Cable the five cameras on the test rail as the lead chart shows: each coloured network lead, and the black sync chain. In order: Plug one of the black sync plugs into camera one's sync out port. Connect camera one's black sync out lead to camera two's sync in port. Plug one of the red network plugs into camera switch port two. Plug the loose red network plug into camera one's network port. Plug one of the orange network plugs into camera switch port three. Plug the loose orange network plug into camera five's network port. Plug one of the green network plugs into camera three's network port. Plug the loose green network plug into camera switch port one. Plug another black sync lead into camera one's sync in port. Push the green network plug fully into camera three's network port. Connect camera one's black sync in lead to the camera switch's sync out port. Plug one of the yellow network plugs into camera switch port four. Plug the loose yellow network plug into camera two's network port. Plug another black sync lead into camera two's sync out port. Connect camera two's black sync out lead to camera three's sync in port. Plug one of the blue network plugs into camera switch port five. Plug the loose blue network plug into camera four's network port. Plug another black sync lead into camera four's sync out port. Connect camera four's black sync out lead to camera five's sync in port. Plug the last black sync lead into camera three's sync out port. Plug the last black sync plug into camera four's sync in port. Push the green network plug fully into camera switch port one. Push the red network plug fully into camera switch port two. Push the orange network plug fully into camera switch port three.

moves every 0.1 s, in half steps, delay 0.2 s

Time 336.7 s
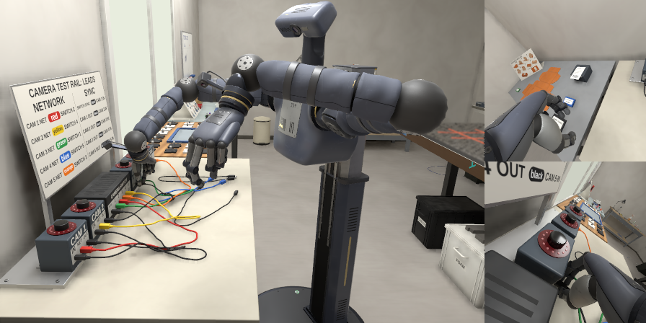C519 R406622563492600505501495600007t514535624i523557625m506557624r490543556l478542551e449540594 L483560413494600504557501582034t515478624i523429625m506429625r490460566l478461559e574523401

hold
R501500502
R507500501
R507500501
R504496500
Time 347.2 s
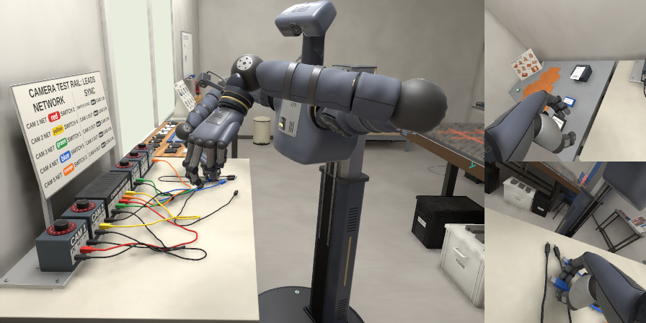C519 R470631600503600506590499457017t515531625i524563625m506562624r490540566l479539560e486543656 L483560413494600504557501582034t515478624i523429625m506429625r490460566l478461559e574523401

Rt501512496i499495498m499495498r500500499l500500499
Rt502525490i498488496m499489496r500500497l501500497
R496502502t503530487i498485495m499486495
R496482502r500500497
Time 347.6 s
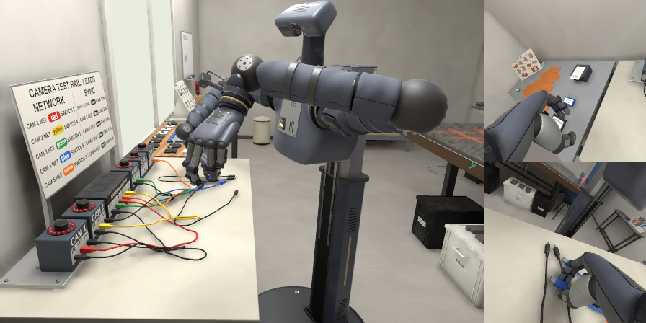C519 R470631600504600506590499457012t515534624i524560625m506561624r490540566l479539560e486543656 L483560413494600504557500582034t515478624i523429625m506429625r490460566l478461559e574523401

R496458502501498502500t503527488r500500497l501500497
R499432498501484502500t503525489i497487495m499488495
R499416494500468500500t502522491i497490496m499490496r500500497
R488416482502456499500t502519493i498491497m500492497r500500497l500500498
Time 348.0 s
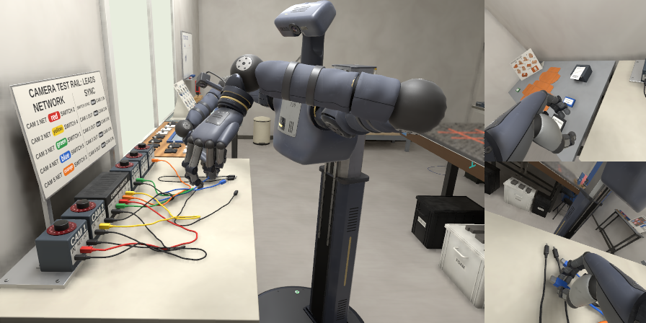C519 R469627600503600506591500457009t515536624i524559625m506560625r490540562l479539557e488542657 L482560413494600504557500582034t515478624i523429625m506429625r490460566l478461559e574523401

R474424469502450499500t502516494i499492497m500493497l500500498
R466436457502446499500t501515495i499492497r500501497l500500498e430472447
R460448451500444500500t501513495i499493497m500494497l500501498
R458462448500444500500t501513496i499494498
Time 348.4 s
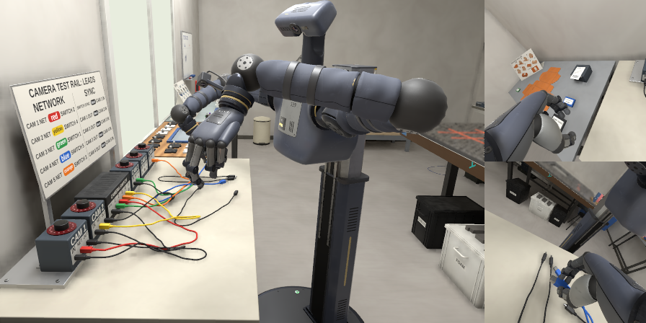C519 R467609596501600507599500486009t515536624i524560625m506560625r491540559l479539554e483539654 L483560413494600504557501582034t515478624i523429625m506429625r490460566l478461559e574523401

R456474444500444500500r499501499
R453484442500442500500t501516495i499493498m499493497l500501499
R453490442500442500500t501516494r499502499
R453494442500442500500e450472411
